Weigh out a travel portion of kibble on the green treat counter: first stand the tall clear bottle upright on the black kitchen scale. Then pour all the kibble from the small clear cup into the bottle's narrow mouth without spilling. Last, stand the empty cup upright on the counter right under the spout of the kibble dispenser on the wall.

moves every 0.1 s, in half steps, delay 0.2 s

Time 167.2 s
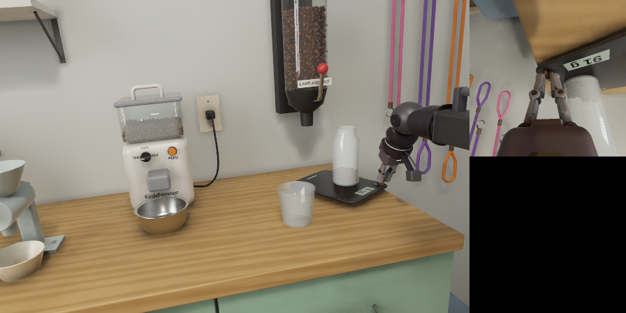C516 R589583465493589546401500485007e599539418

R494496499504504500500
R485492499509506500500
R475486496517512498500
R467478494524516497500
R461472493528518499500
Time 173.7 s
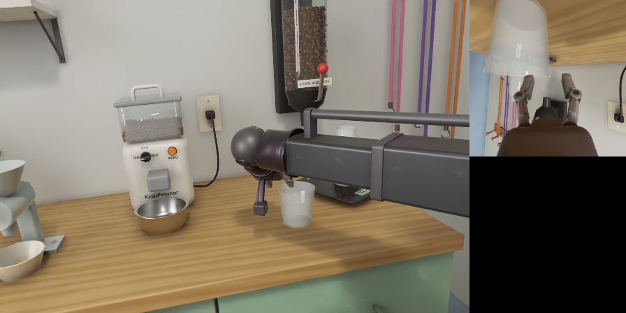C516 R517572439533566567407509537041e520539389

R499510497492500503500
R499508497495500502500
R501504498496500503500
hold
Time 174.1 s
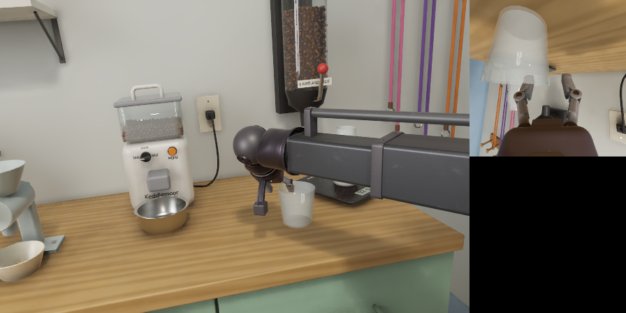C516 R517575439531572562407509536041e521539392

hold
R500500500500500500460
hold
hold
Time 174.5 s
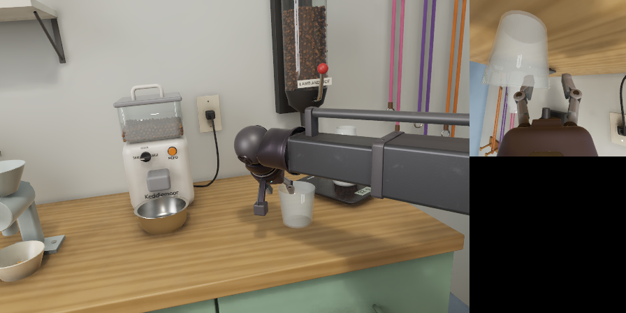C516 R517575439530573561407509536040e521539392

hold
hold
hold
hold
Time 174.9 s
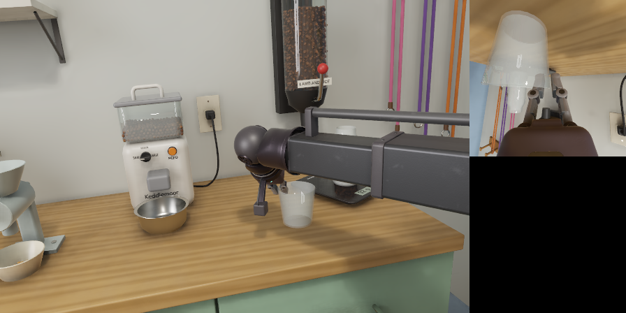C516 R517575439530573561407509536005e521539392

hold
R500496500
R500482500e499482502
R500468500e499468502
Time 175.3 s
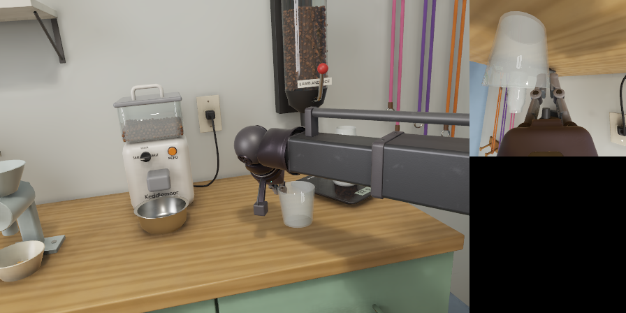C516 R517575439530573561407509536004e521539392

R502462501e499464502
R502472501e499472502
hold
hold
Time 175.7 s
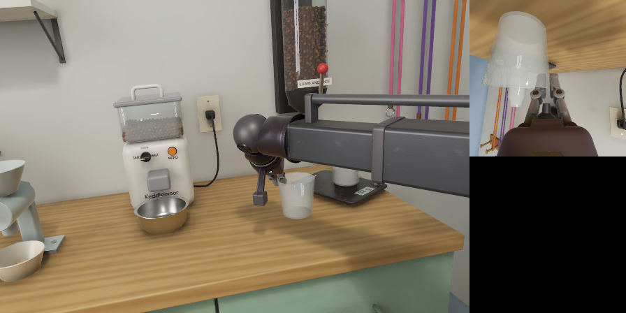C516 R517569439530573561407509536004e521534392

hold
R500500500
hold
R498500504
R499500515500502500500
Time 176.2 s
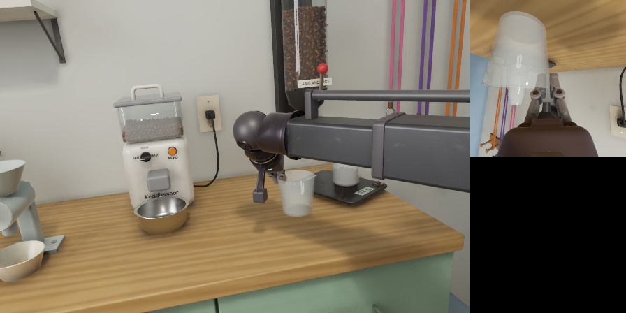C516 R517568439530573561407509536004e521532392

R498500530500504500500
R496500554500506500500
R493498573500510500500
R492498584500512500500
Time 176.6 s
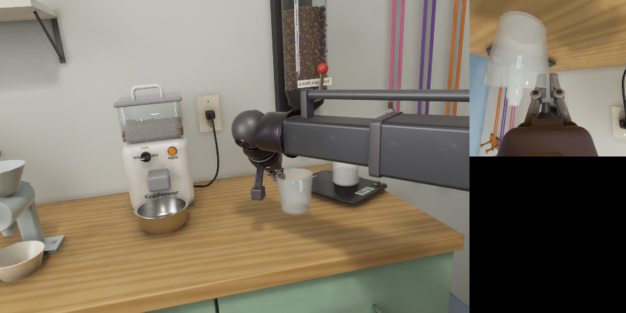C516 R517568446532573560408509538004e520532398

R493498587500512500500
R493500587500512500500
R495500588502512501500
R497498587503512499500
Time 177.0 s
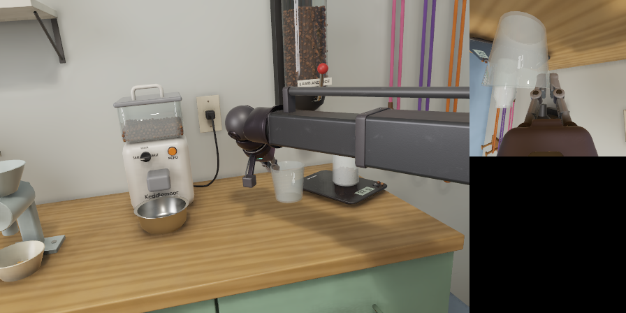C516 R515568464537574557412509546004e514532417

R500498586503512499500
R504500586500514500500
R507500585500514500500
R513500586502514501500
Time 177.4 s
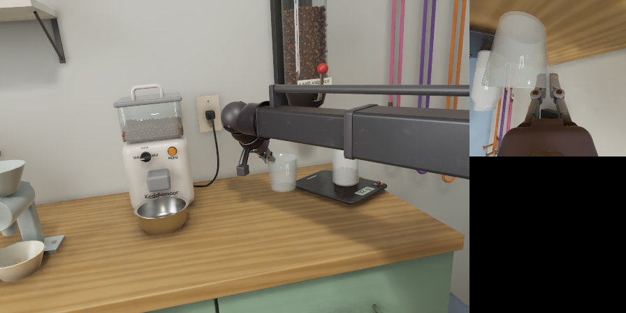C516 R515568480542573554416508553004e512532432

R519500584502512501500
R527498582503512499500
R534498577501512498500
R543500568500510500500
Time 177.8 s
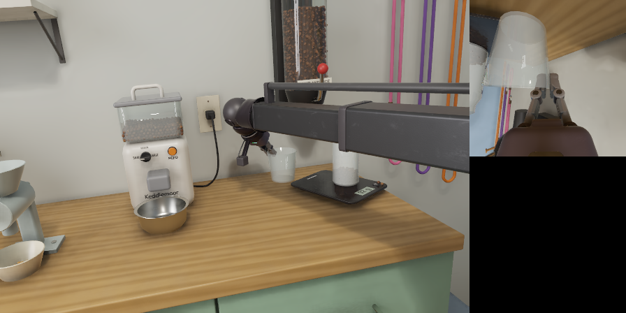C516 R519568499546573550422508562004e511532452

R548500555500508500500
R548500541500506500500
R544500532500504500500
R536500526
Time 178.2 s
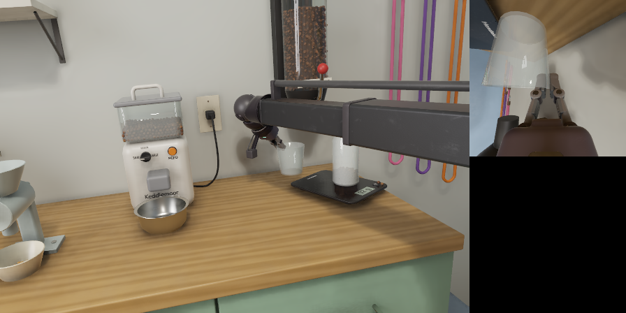C516 R530568514550573546427508568004e519532469

R527498517501502498500
R518498509
R511500506
hold
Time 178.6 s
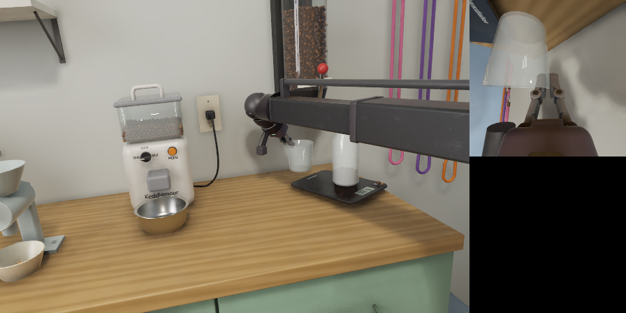C516 R536568517551573545428508569004e523532473

hold
hold
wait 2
R500506500e500506500
R500520500e500520500
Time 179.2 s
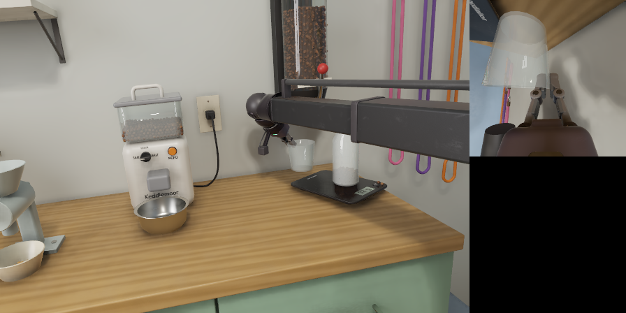C516 R536568518551573545428508569004e524532474

R500532500e500532500
R500536500500502500500e500536500
R500526500e500526500
hold
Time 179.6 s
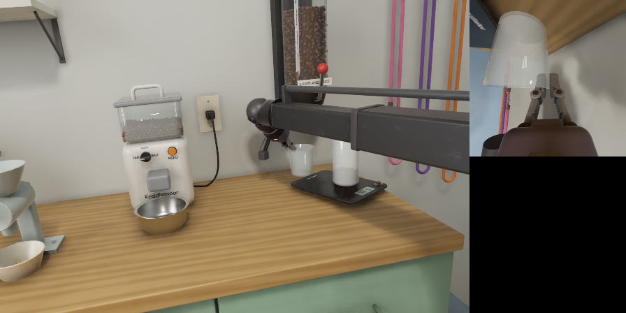C516 R536573518551573545428508569004e524536474

hold
hold
hold
R500498500500500500522
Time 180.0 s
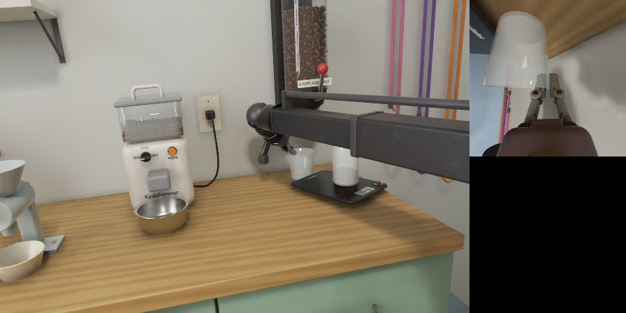C516 R536575518552573545428508569004e524540474

hold
hold
hold
hold
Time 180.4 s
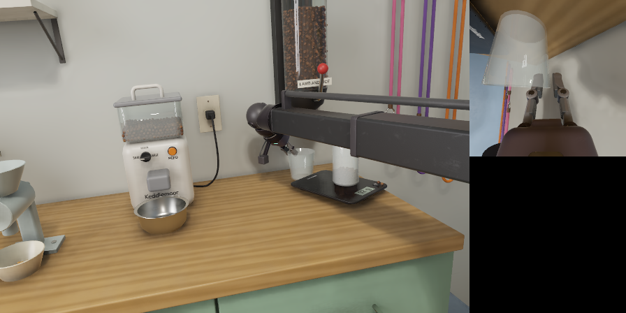C516 R536575518552573545428508569026e524539474

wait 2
R502498501501500498500
R504494502504500497500
R505488503508500493500
R504480505510500489500
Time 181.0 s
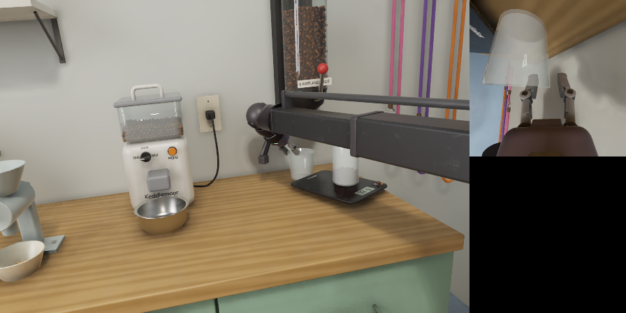C516 R537575518552572545429508569028e524539474

R496476498512500486500
R483476489512500486500
R475480466510500489500
R472488447
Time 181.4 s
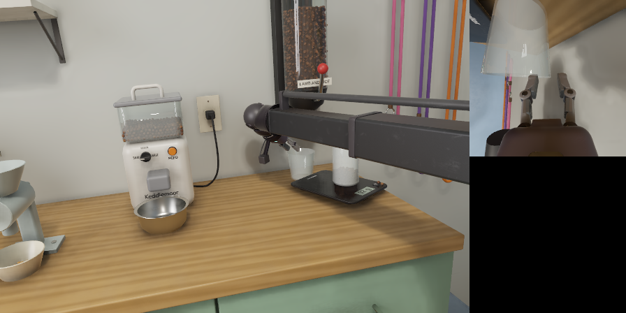C516 R536570518559563551429509570028e520539471

R480496431
R489500426500500500540
R498504431497500501540
R499504438497500501540
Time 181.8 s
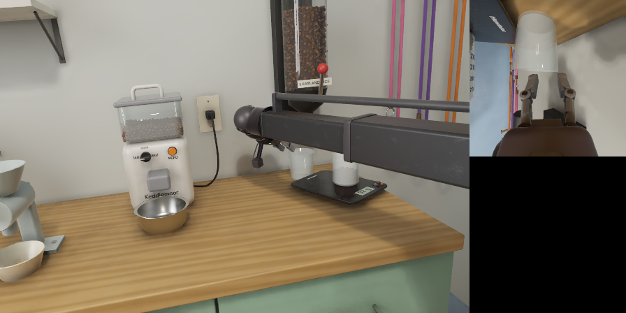C516 R531569504560560553429509570029e516539457

R501504455499500502533
R501502473
R501502489
hold
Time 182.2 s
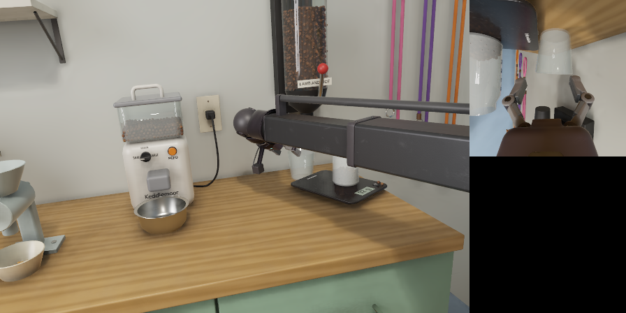C516 R531569494559561552429509570067e517539449

R500500500
hold
R501500498
R500500491
R500500478
R498500456
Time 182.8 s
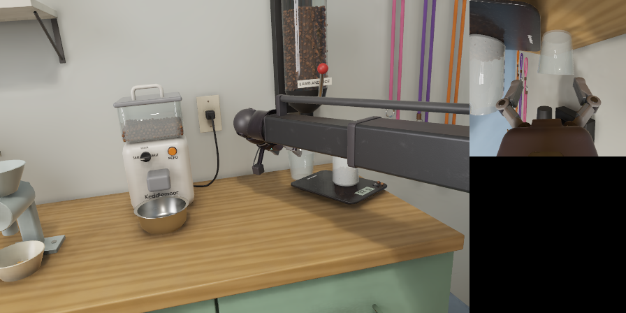C516 R531569493559561552429509570070e517539447

R498500436
R499500429
R501500433
R501500451
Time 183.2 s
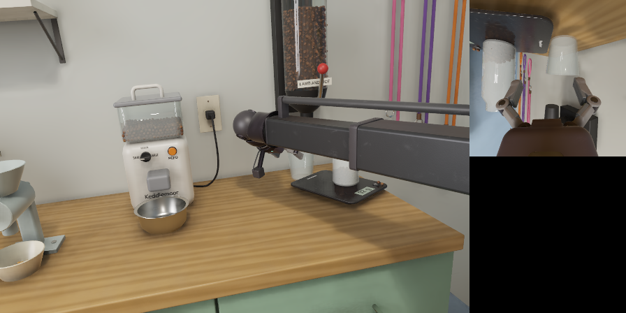C516 R530569485559561552429509570070e517539439

R498500470
R499502486
hold
hold
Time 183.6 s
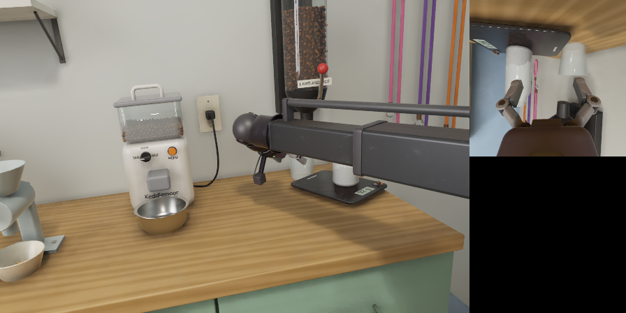C516 R530569474559561552429509570070e518539428

hold
hold
hold
hold
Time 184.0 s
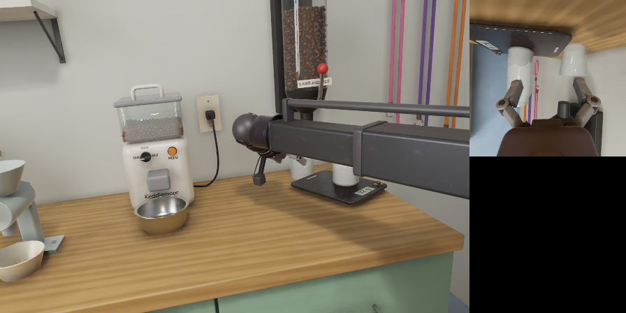C516 R530569473559562552429509570070e518539428

hold
hold
hold
hold
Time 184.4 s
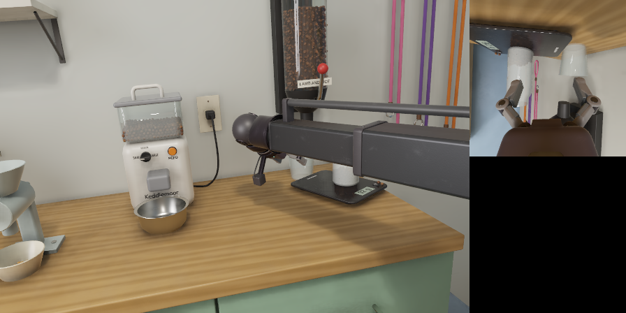C516 R530569473559562552429509570070e518539428

done
